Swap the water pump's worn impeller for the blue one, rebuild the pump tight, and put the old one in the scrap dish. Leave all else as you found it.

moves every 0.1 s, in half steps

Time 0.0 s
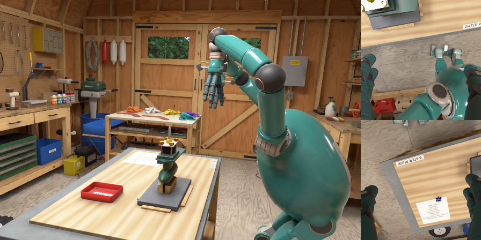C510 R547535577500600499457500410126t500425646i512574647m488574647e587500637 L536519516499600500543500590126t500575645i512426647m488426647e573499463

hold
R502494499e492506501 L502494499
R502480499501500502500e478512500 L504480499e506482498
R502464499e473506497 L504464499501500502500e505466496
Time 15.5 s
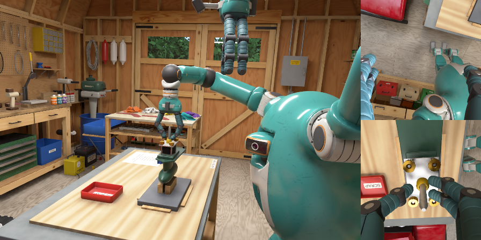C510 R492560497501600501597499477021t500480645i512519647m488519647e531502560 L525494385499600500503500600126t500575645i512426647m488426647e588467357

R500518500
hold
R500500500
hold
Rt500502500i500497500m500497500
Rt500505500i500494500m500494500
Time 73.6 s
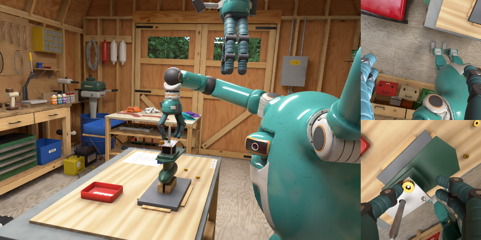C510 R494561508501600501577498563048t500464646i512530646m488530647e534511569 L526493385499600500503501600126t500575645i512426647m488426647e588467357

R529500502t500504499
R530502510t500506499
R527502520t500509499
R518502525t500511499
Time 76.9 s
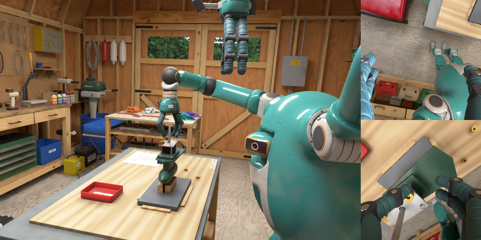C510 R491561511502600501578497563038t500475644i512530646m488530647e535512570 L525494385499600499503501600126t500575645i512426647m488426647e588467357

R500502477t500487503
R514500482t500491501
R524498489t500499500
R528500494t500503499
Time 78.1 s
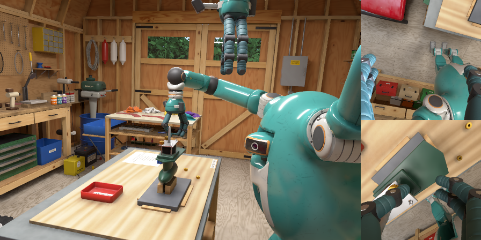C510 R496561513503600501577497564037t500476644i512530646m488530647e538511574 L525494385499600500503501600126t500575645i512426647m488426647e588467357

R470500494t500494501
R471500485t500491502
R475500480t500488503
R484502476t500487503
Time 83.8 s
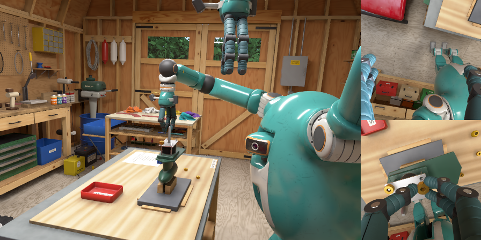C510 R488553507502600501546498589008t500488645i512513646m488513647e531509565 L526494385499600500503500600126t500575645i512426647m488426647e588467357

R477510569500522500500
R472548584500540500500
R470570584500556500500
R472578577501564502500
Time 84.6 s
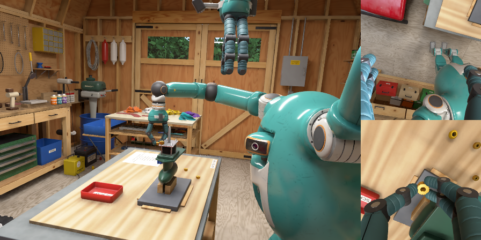C510 R477579536501600500596499529008t500488645i512513646m488513647e539520578 L526494385499600500503500600126t500575645i512426647m488426647e588467357

R483598545500568500500
R485604540501564502500e501538504
R488604530501548502500e500538500
R491596521499530503500
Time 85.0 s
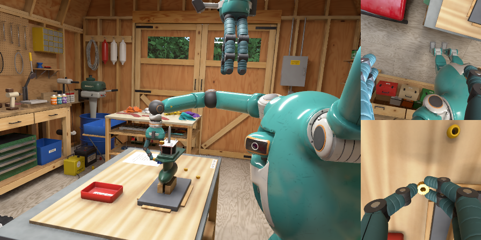C510 R474600545500600500599500484008t500488645i512513646m488513647e540529579 L526493385499600500503500600126t500575645i512426647m488426647e588466357

R496578512500514500500t500508496m500490496
R498554505500504500500t500507497m500491497
R498534501i500497499
R500522500
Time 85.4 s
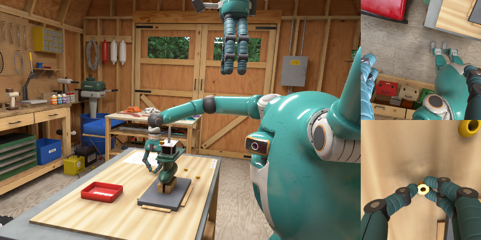C510 R473614547500600500597500477008t500488645i512513646m488513647e539535578 L525494385499600500503501600126t500575645i512426647m488426647e588466357

R499510498
hold
R502502499
Rt500508497i500496498m500490496
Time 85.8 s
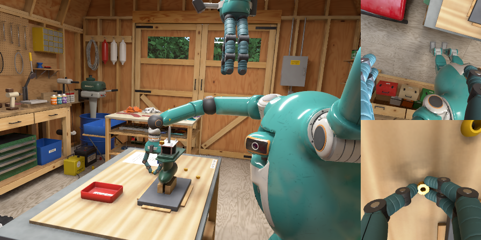C510 R473615546500600500597500478008t500488645i512513646m488513647e539536577 L526494385499600500503500600126t500575645i512426647m488426647e588466357

Rt500507497i500496499m500492497
R500500500t500502499i500499500m500498499
R500498500t500499500i500501500m500501500
Rt500498500i500503500m500503500
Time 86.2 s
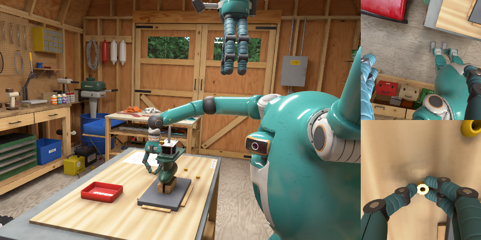C510 R473615546500600500597500478010t500486645i512513646m488513647e539536577 L525494385499600500503501600126t500575645i512426647m488426647e588466357

R500494500t500497500i500504500m500504500
R500476500t500496500i500505500m500504500
R501450497500502500500t500495500i500504500m500505500
R503420490500506500500
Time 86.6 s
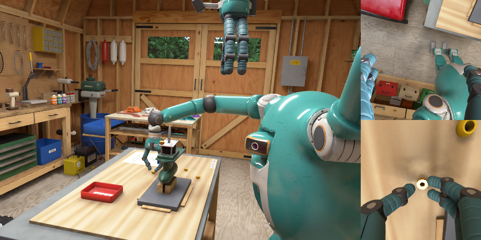C510 R474610546500600500597500477019t500482646i512518646m488518647e539533578 L526494385499600500503501600126t500575645i512426647m488426647e588466357

R504398481500510500500m500502500
R507388469500526500500t500499500
R509388458499542498500
R512390446499556498500
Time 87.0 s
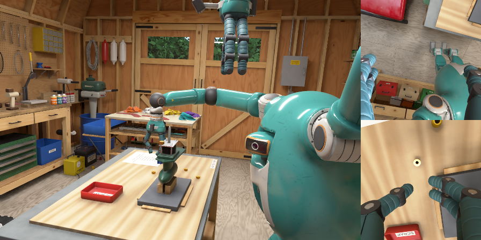C510 R475586540499600500591501459022t500480646i512519646m488520647e540523578 L526494385499600500503501600126t500575645i512426647m488426647e588466357

R511392440501564497500
R513396433501570497500e480446469
R514400426499572498500e479446463
R516408423499572498500
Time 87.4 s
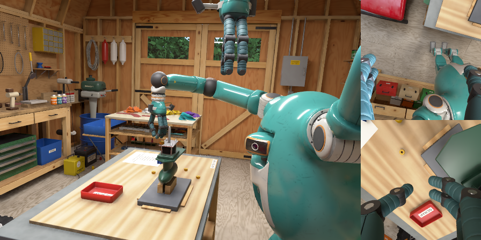C510 R478564526500600501560501420023t500480646i512519646m488520647e536512572 L525494385499600499503501600126t500575645i512426647m488426647e588467357

R515408417499574498500
R519422409499570496500
R518430403499564498500
R518454401499554498500
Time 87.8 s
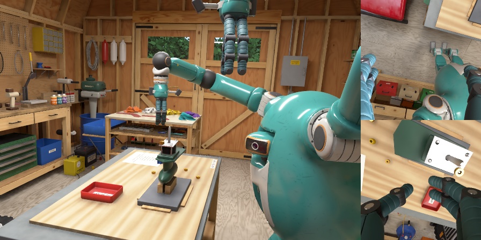C510 R482546506501600501513501401023t500480646i512519646m488520647e531502560 L525494385499600499503501600126t500575645i512426647m488426647e588466357

R518482403499542498500e479468440
R513528427500526500500e486480458
R508562454500512500500
R505574479
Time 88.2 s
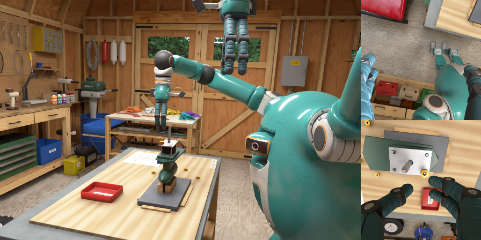C510 R485549490502600502491502400023t500480646i512519646m488520647e527499550 L526494385499600500503500600126t500575645i512426647m488426647e588466357

R502568493
R499552498
R500538500
R500522500
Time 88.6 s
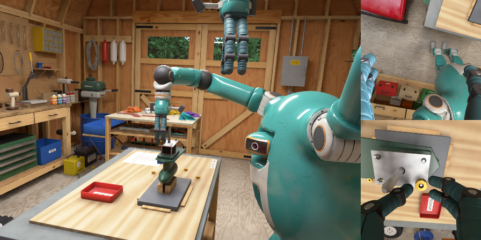C510 R486561489502600501491501400023t500480646i512519646m488520647e526505551 L526493385499600500503500600126t500575645i512426647m488426647e588466357

hold
hold
R501500504498500501500t500504500i500497501m500495500
Rt500505500i500496501m500494500
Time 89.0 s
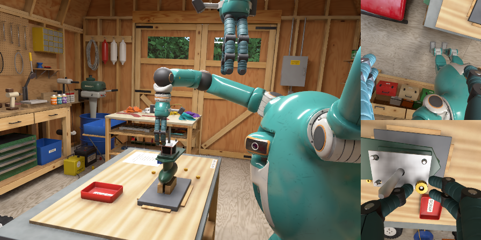C510 R486562489502600501491501400021t500481646i512519647m488519647e526505552 L526494385499600500503500600126t500575645i512426647m488426647e588466357

R501500504498498501500t500505500i500495500m500494500
R501500504t500505500i500494500m500494500
R501500504500498500500t500505500i500499499m500494499
R501500502500496500500t500505500m500499499
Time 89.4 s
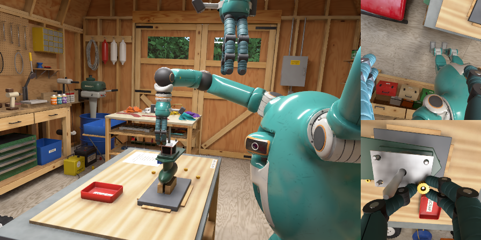C510 R486562490501600500493500400011t500486646i512515647m488514648e526505553 L526494385499600500503500600126t500575645i512426647m488426647e588466357

R501500502500488500500t500503499i500495499m500495498
R501500502500472500500t500507496i500491497m500490496
R500500500500438500500t500512494i500487496m500486495
R497500499500408500500t500512494m500486494
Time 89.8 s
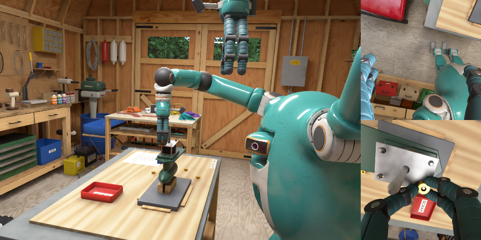C510 R486562490501600500517500402007t500489645i512513647m488513647e526506553 L525494385499600500503500600126t500575645i512426647m488426647e588466357

R498500501501392502500m500487495
R498500501499396503500
R500500500500434500500
hold
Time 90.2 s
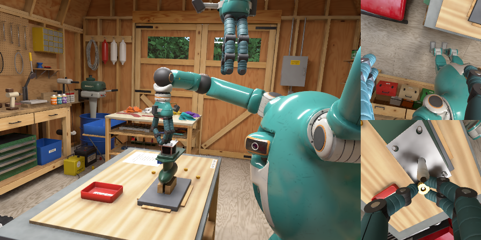C510 R485562490501600500575499434007t500488645i512512646m488512647e525509553 L525494385499600500503500600126t500575645i512426647m488426647e588466357

R501500502500496500500
hold
hold
R501500502500498500500t500509496i500493498m500491497
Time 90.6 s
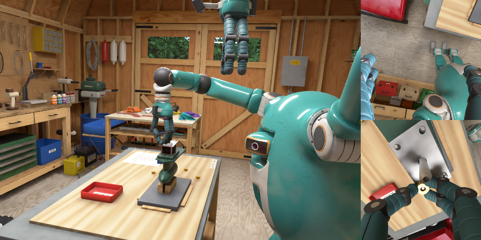C510 R485562490501600500577499436007t500488645i512512646m488512647e525509553 L525494385499600500503500600126t500575645i512426647m488426647e588466357

R501500502500496500500t500503499i500498499m500497499
R503500501500504500500t500499500i500501500m500501500
R506500498502516499500t500498500i500502500m500502500
R507500495502536499500t500497500i500503500m500503500
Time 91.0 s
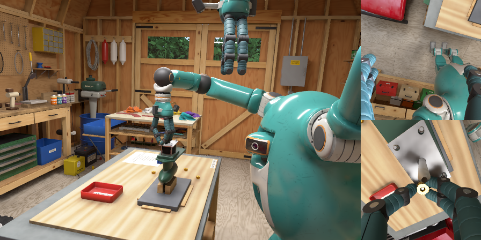C510 R486562490501600500574499433011t500486646i512513647m488514647e525509553 L525494385499600500503500600126t500575645i512426647m488426647e588466357

R506500493500556500500t500497500i500505500m500504500
R505498492500558500500t500489499i500512500m500511499
R503498492499546498500t500483499i500514500m500514500
R503500490500528500500t500483499m500512500
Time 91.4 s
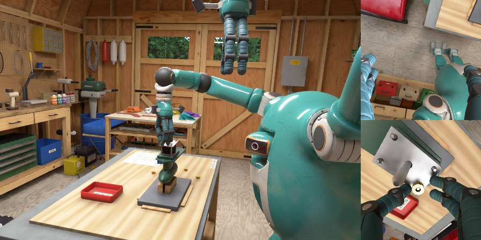C510 R487562488502600500544499410032t500474645i512524647m488523647e525508552 L526494385499600500503501600126t500575645i512426647m488426647e588466357

R502500493t500493500
R501498491500502500500t500501500i500503500
R501498485
R497500480
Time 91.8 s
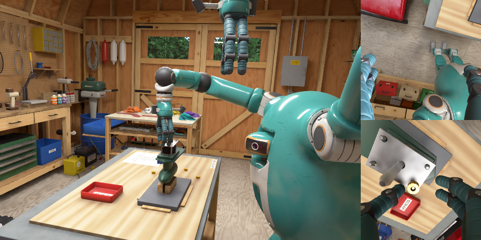C510 R487562486501600500539499408045t500468645i512530647m488530647e524507550 L526494385499600500503501600126t500575645i512426647m488426647e588466357

R493500475
R496500472
R503500469t500504500
R512500470t500507500
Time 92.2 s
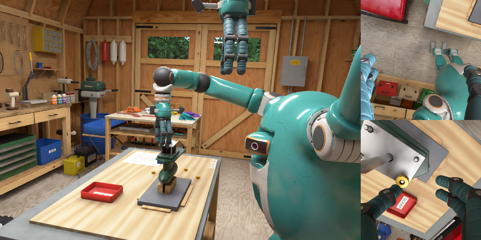C510 R486562481501600500539500408050t500462646i512530647m488530647e523507546 L525494385499600499503501600126t500575645i512426647m488426647e588466357

R518500474t500509499e498492488
R526500490t500511499
R527500509t500507499
R522500524
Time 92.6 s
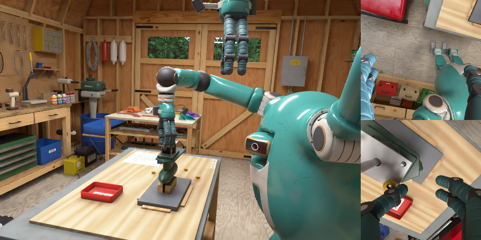C510 R490562478501600500540500408040t500473645i512530647m488530647e523506545 L526494385499600500503500600126t500575645i512426647m488426647e588467357

R513500527
R503502531t500497500
R493502533t500493501
R489500532t500489502
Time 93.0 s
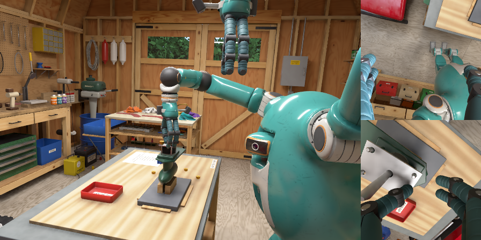C510 R492562484502600500540499408032t500480643i512530647m488530647e525506551 L526494385499600500503500600126t500575645i512426647m488426647e588467357

R482500526t500485503
R475504512t500484503
R476504492t500490502
R481500479t500500501
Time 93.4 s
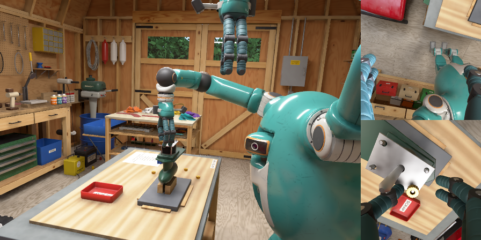C510 R488562486502600500539499408048t500465646i512530647m488530647e525507551 L525494385499600499503501600126t500575645i512426647m488426647e588467357

R488498475t500504500
R496498472
R501498470t500505499
R510500470t500507499
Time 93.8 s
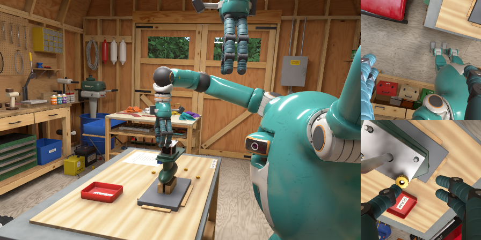C510 R486562481501600500539500408051t500462646i512530647m488530647e523507545 L525493385499600499503501600126t500575645i512426647m488426647e588467357

R518500474t500510498
R526498490t500510498
R527498509t500507499
R524498523
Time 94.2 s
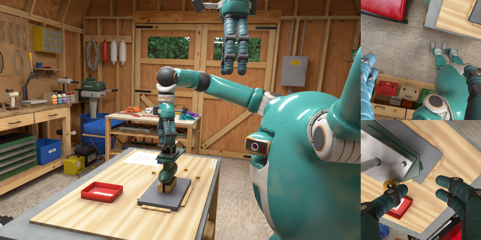C510 R490562478501600500540500408040t500473645i512530647m488530647e523506546 L526494385499600500503500600126t500575645i512426647m488426647e588467357

R514500527
R501502532t500497501
R493502533t500493501
R488502530t500489502
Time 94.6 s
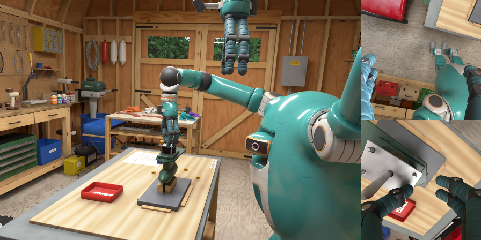C510 R492561484502600500540499408032t500480643i512530647m488530647e525506551 L526494385499600500503500600126t500575645i512426647m488426647e588467357

R482502526t500485503
R472502517t500484503
R474504504t500488502
R486500497t500499500
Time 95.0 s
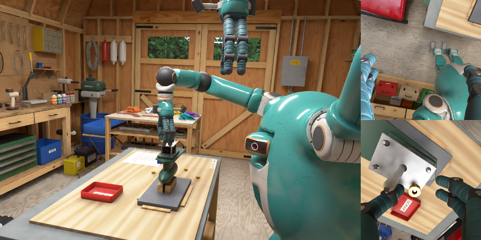C510 R487562487502600500540499408048t500465646i512530647m488530647e525507552 L525494385499600499503501600126t500575645i512426647m488426647e588467357

R497498499t500504500
hold
hold
R494502485
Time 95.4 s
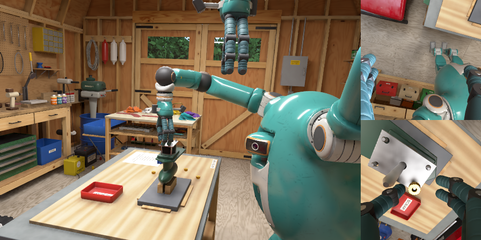C510 R487562487501600500540499408045t500468646i512530647m488530647e525507551 L526493385499600500503500600126t500575645i512426647m488426647e588467357

R490502469
R495500464
R504500466
R512500470t500505499
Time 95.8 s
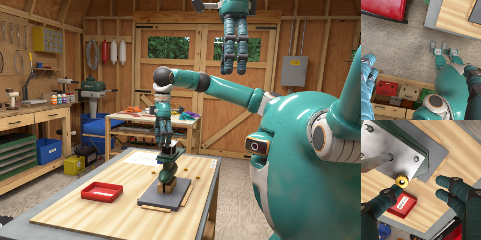C510 R486562481501600500539500408050t500463646i512530647m488530647e523507546 L525494385499600499503501600126t500575645i512426647m488426647e588467357

R519500476t500508499
R526498490t500510498
R529498508
R533498519t500510498
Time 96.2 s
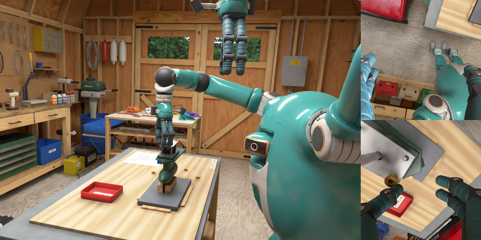C510 R487562478500600499541500409048t500465646i512530647m488530647e523506545 L524494385499600500503500600126t500575645i512426647m488426647e588467357

R535498529
R529500536t500508499
R520504542502506495500
R515506544t500497501
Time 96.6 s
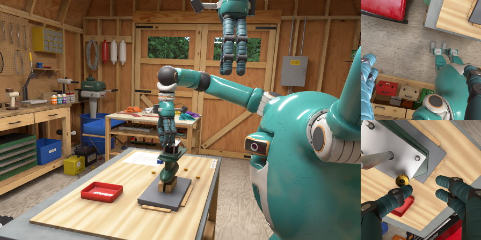C510 R488561482499600498543499410032t500481643i512530647m488530647e524506550 L525494384499600500503500600126t500575645i512426647m488426647e588467357

R511506541t500491502
R510504531t500485503
R507502519t500481504
R502504495t500488502
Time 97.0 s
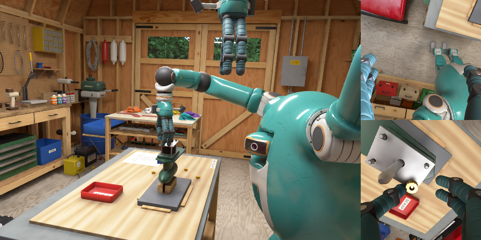C510 R487562486501600500541499409044t500469646i512530647m488530647e525507551 L525494385499600500504501600126t500575645i512426647m488426647e588467357

R489500476t500496500
R490502468t500501500
R499500470t500505499
R511498474t500508499
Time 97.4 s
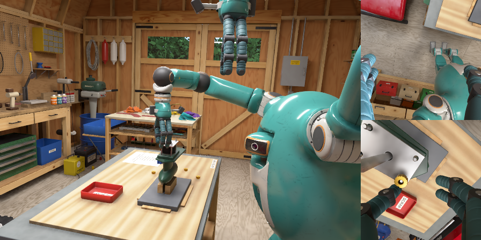C510 R486562481501600500540500408051t500462646i512530647m488530647e523507546 L525494385499600500503500600126t500575645i512426647m488426647e588467357

R519498478t500509499
R525498488t500511499
R528498506t500509499
R532498522t500510499
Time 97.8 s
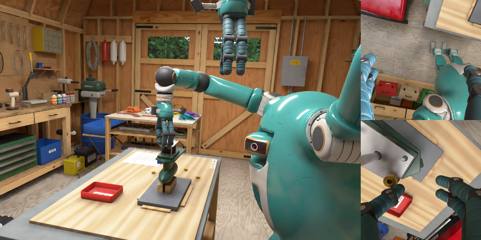C510 R488562478501600500541499409042t500471645i512530647m488530647e523507545 L525494385499600500503500600126t500575645i512426647m488426647e588467357

R524498534
R507500536t500499500
R493502533t500495501
R485502529t500491502
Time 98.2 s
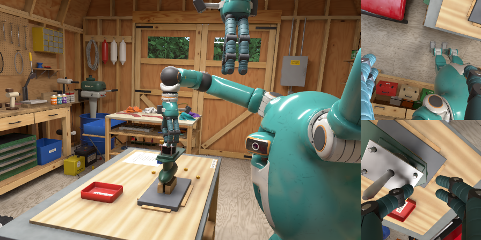C510 R492561484502600500540499408032t500481643i512530647m488530647e525506551 L526494385499600500503500600126t500575645i512426647m488426647e588467357

R481502524t500487503
R475502514t500484503
R473504496t500483503
R478502481
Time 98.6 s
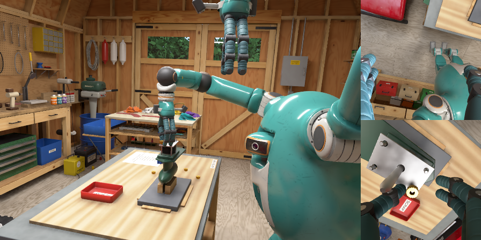C510 R488562486502600500540499408046t500467646i512530647m488530647e525507551 L525494385499600499503501600126t500575645i512426647m488426647e588467357

R484496476t500501500
R496498474
R504500473t500505500
R511500472t500507499
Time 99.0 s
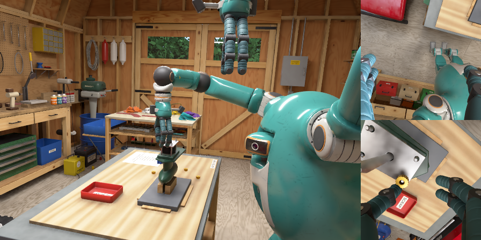C510 R486561481501600500540500408051t500462646i512530647m488530647e523507546 L525493385499600499503501600126t500575645i512426647m488426647e588467357

R516500475t500509499
R525500488t500511498
R528498506
R526498524t500505499
